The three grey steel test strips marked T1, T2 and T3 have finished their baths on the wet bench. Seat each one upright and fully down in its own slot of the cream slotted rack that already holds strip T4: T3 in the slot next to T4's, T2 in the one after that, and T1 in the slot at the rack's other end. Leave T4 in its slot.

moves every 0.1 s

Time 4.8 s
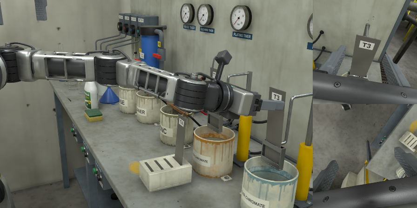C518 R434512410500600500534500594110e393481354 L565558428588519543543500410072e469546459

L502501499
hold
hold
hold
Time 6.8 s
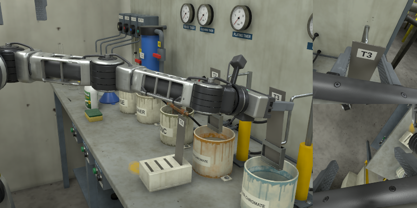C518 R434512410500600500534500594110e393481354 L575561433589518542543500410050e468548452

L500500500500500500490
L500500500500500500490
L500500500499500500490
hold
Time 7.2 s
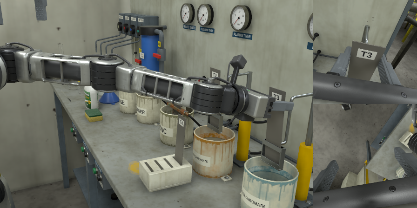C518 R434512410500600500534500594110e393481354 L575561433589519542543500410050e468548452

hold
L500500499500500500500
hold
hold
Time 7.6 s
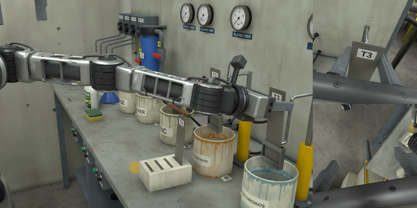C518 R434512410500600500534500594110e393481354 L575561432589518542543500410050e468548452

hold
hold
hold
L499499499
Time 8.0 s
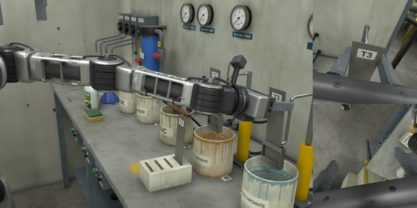C518 R434512410500600500534500594110e393481354 L575561432589518542543500410050e468548452

hold
hold
hold
L499488499
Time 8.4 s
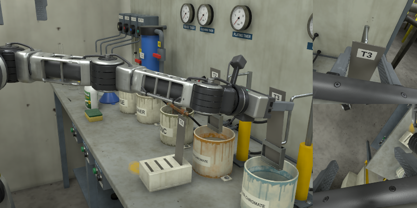C518 R434512410500600500534500594110e393481354 L575561432589518542543500410050e468548452

L499475499
L498464500
L498462500
L494466502
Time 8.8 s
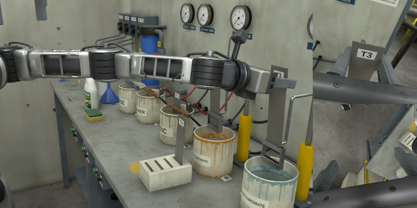C518 R434512410500600500534500594110e393481354 L574546432589519542543500410050e468541452

L489474503499501501500
L482481507499501502500
L476488509499501502500
L471494511499501502500
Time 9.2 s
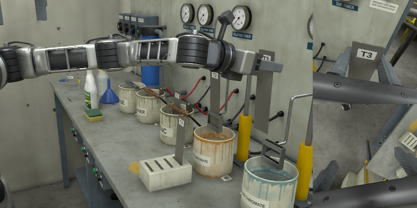C518 R434512410500600500534500594110e393481354 L565538435589522540541500409050e470537465

L467499513499501502500e501498541
L463504516e499498540
L461509518500501501500
L459515521
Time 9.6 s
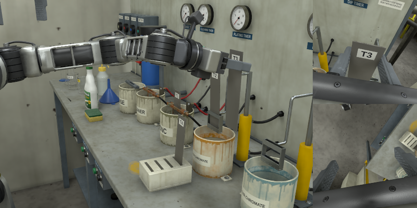C518 R434512409500600500534500594110e394481354 L551540441589524538539500408050e469537484

L458519523499500501500
L459524525
L461527526
L464530527500500500500
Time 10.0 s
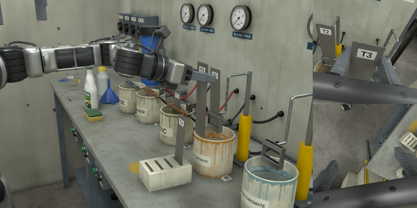C518 R434512410500600500534500594110e394481354 L531551453590524537538500408050e465542500

L466532527
L468534528
L471536528
L475538528
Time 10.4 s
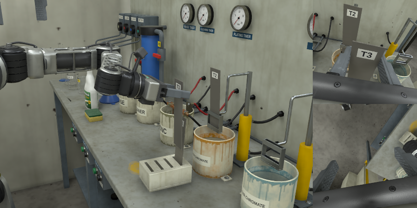C518 R434512410500600500534500594110e394481354 L517566465590524537538500407050e458548514

L480537526
L486530519
L492522511
L497512504
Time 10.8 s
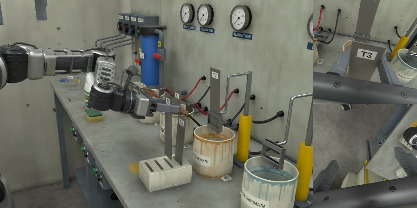C518 R434512410500600500534500594110e393481354 L512577472590524537538500408050e452553522

hold
L500500500
hold
L500500500
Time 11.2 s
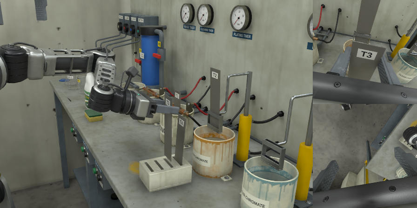C518 R434512410500600500534500594110e393481354 L512578472590525537538500408050e452553522

L500504501501500500500
L501509501
L501512500e501502499
L501513500e502501497
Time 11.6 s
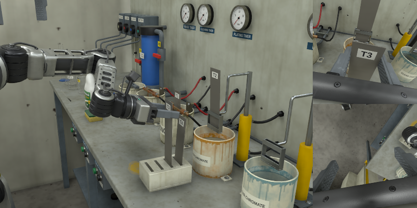C518 R434512410500600500534500594110e393481354 L512582472590524537538501408050e452554522

L500514500
L501517500
L501519500500500501500
L501520501
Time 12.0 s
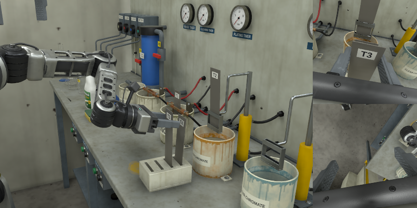C518 R434512410500600500534500594110e393481354 L513590472589525537538501408050e452556521

L501519501499500501500
L501517500
L501509500500500501500
hold
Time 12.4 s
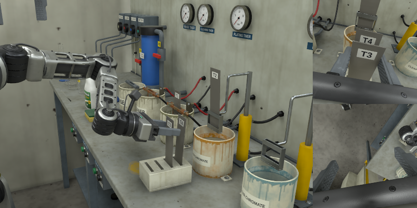C518 R434512410500600500534500594110e393481354 L513595472589526537538500408050e453558520

hold
hold
L500501500500500501515
hold
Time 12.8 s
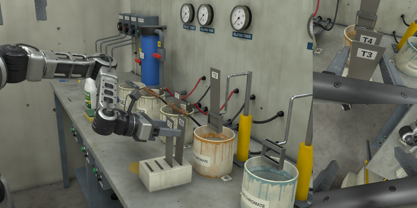C518 R434512410500600500534500594110e393481354 L513595472589526537538501408065e453558520

hold
L500500500
L495498498
L486496495
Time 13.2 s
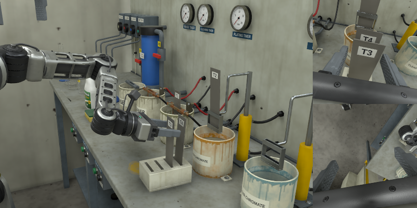C518 R434512410500600500534500594110e393481354 L511595472589527537538501408065e453558520

L479494492499500501500
L477494490498500504503
L482496492497500506508
L492498496496500507500
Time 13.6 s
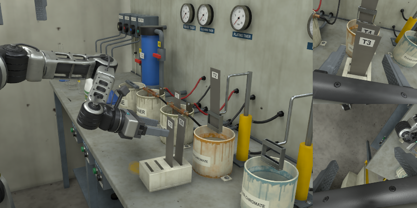C518 R434512409500600500534500594110e393481354 L503593468587534536538500408073e453559519

L498499499497500506500
L500498500
L501495500499500502500
L502493501499500504500
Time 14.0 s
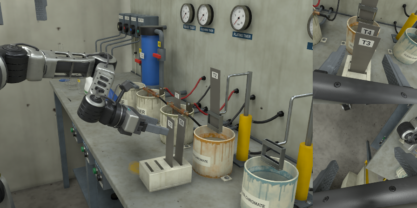C518 R434512410500600500534500594110e393481354 L503591468585540535538500407073e453557520

L502494501499500504500
hold
hold
hold
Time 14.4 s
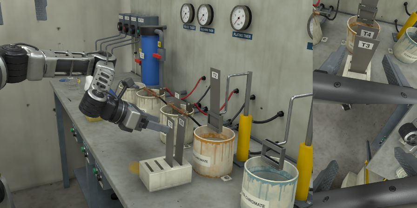C518 R434512410500600500534500594110e393481354 L504590468584542535538500408073e452556521

L500490500500500500460
L500479500500500500460
L500471500500500500460
L501468500500500500466
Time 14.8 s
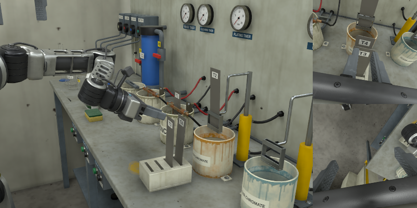C518 R434512410500600500534500594110e393481354 L504580468584542534538500407009e452553521

L501473500
L500482500e501489500
L501489501e500492501
L502493501
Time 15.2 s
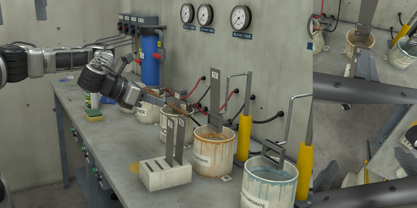C518 R434512410500600500534500594110e393481354 L504573469584542534538500407000e452549522

L504495502
L508495504
L514501506501500499500
L517508507
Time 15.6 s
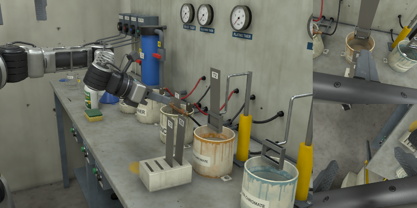C518 R434512410500600500534500594110e394481354 L509573470584541535538500408000e452549523

L514514506500500499500
L508516504
L502511501
L500503500
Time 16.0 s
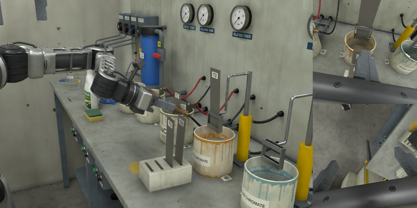C518 R434512410500600500534500594110e393481354 L512578472585541535538500408000e451550523

hold
hold
L507495503500500500530
L515489507500499501540
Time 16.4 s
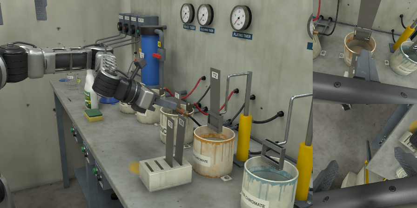C518 R434512410500600500534500594110e394481354 L514576473584541535538500408000e450550524

L523483511499499502540
L529479513499499503540
L533477515498499504540
L534476515498499504540
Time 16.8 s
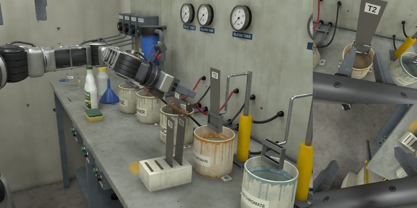C518 R434512410500600500534500594110e394481354 L527567479581546536540500408043e450547524

L532477515498498504538
L529479514498498503500
L522484511499499502500
L515489507
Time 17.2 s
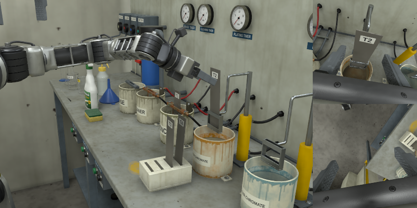C518 R434512410500600500534500594110e393481354 L538559484578550536542500409072e452544522

L507494504
L502498501500500500500
hold
hold
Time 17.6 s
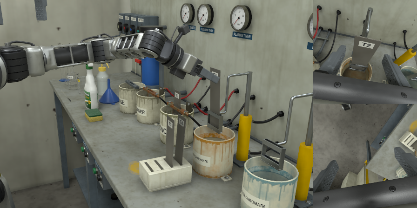C518 R434512410500600500534500594110e394481354 L539558485578551536542500409072e453544521

L508505504
L516511508
L519513509
L517512507
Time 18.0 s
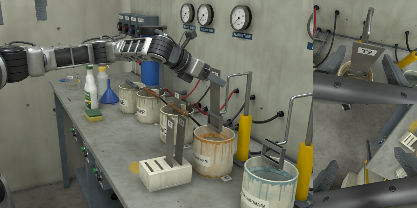C518 R434512410500600500534500594110e394481354 L546562488578551536542500409072e454545520

L510507504
hold
hold
L499500500500500500460
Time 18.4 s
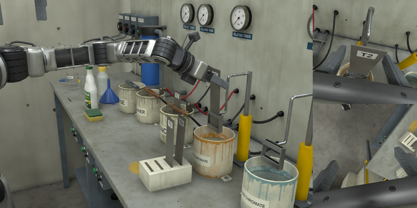C518 R434512410500600500534500594110e394481354 L547563489578550536542500409072e454545520

L500500500500500500460
L500500500500500500460
L500500500500500500490
L500500500500500500490
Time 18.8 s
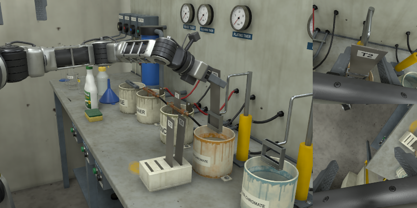C518 R434512410500600500534500594110e394481354 L547563489578551536542500409050e454545520

L500500500500500500490
hold
hold
hold
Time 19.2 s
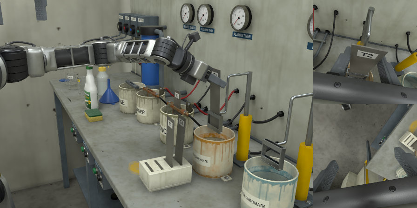C518 R434512410500600500534500594110e394481354 L547563489578551536542500409050e454545520

hold
L500488500
L499475500
L499464499e502487497
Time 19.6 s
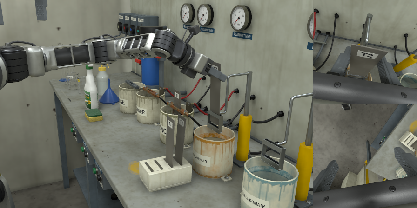C518 R434512410500600500534500594110e394481354 L547557489578551536542500409050e454544519

L497459499e503484495
L491462496499500501500e502486496
L483468493498501503500e500487498
L470471488498502505500
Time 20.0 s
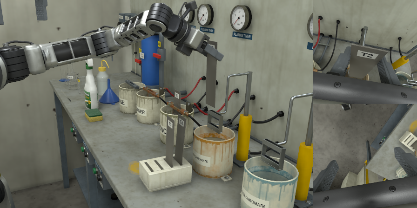C518 R434512410500600500534500594110e394481354 L542541486577554534541500409050e455538518

L458476485498502506500
L452486482498501505500
L451498480498501503500
L453513480499501502500
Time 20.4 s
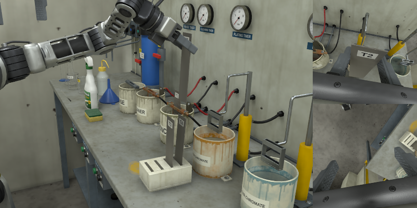C518 R434512410500600500534500594110e394481354 L523536479574559531539500408050e453535520

L457525481
L465536483500500500500
L472545486500500499500
L480551489501500499500
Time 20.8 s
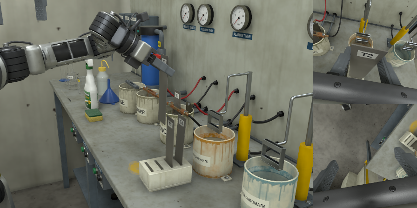C518 R434512410500600500534500594110e394481354 L507553471575559531538500408050e451539522

L487552491501500498500
L492552493501500498500
L496549495501500498500e500513502
L499539498
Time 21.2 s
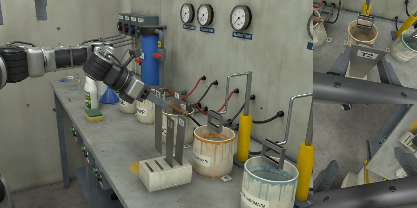C518 R434512410500600500534500594110e393481354 L504575469577555532538500408050e452546523

L500527499
L500514499
hold
hold
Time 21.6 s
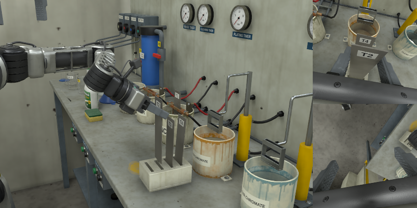C518 R434512410500600500534500594110e394481354 L504581469577556532538500408050e452549522

hold
hold
L500504500500501499500
L500509500
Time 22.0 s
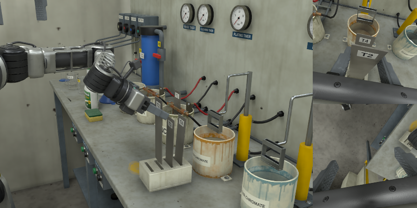C518 R434512409500600500534500594110e394481354 L504582468577555531538500407050e451549523

L500512501500501499500
L500512501
L500514500
L501517500500500501500
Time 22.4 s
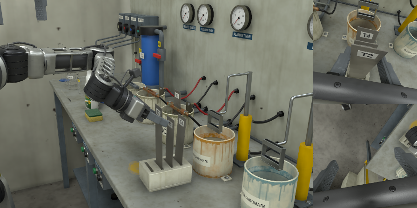C518 R434512410500600500534500594110e394481354 L504588469578555531537500407050e451551523

L501519500499500501500
L501520501499500501500
L501519501
L501516500500500502500
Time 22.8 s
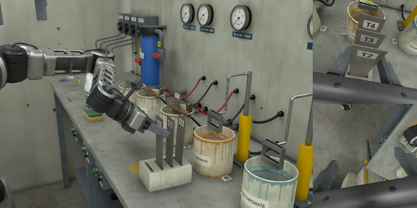C518 R434512410500600500534500594110e394481354 L505596469577556530537499407050e451554523

L501508500
hold
L499501500
hold
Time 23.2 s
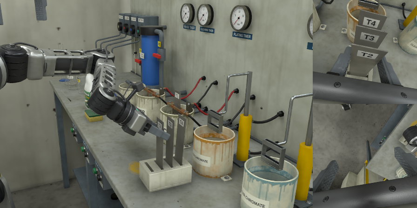C518 R434512410500600500534500594110e394481354 L505597469577557530537500407050e451554523

L499502500500500500515
hold
hold
L501499500
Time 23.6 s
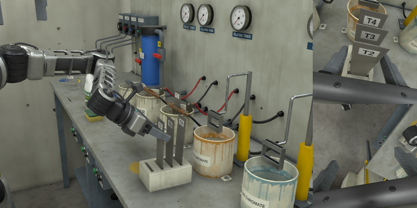C518 R434512410500600500534500594110e394481354 L505598469577557530537500407065e451554523

L499498500
L491493497
L484488494
L483486492
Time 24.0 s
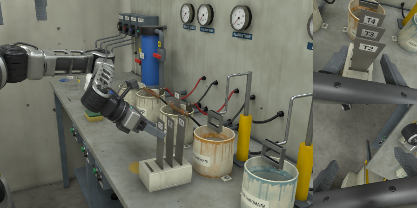C518 R434512410500600500534500594110e394481354 L500594467577557530537499407065e451554522

L484487494499500501500
L487486499498499503500
L490483504498498505506
L492478513497498508500
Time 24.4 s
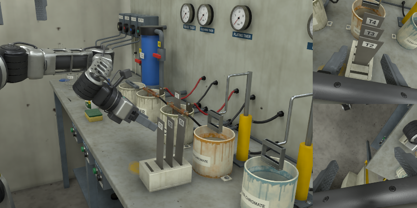C518 R434512410500600500534500594110e394481354 L495587468573562530538499408071e451552523

L494474523496497509506
L500475535497497508500
L507480545498498506500
L513487550499499504500
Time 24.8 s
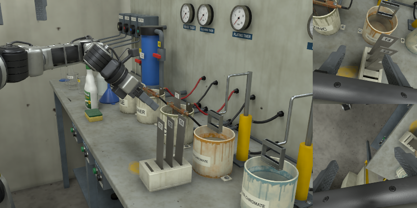C518 R434512409500600500534500594110e394481354 L496578484565571529542499409072e439546534

L515493552
L516498552
L517503552500499500500
L518507551
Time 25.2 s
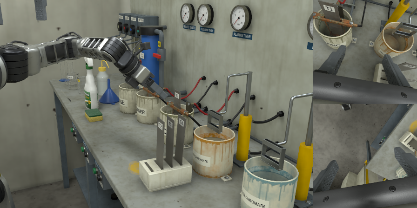C518 R434512410500600500534500594110e394481354 L503577507564571529542500409072e421544543

L518510551e475499509
L517513551e481500505
L517514550e485501504
L516516547
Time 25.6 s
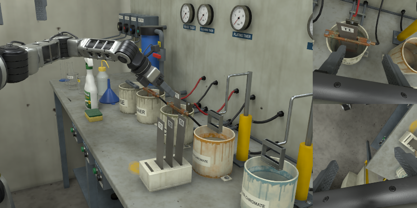C518 R434512410500600500534500594110e394481354 L511583529563571530542500409072e412544546

L515517544
L511514535
L507510523
L503505511
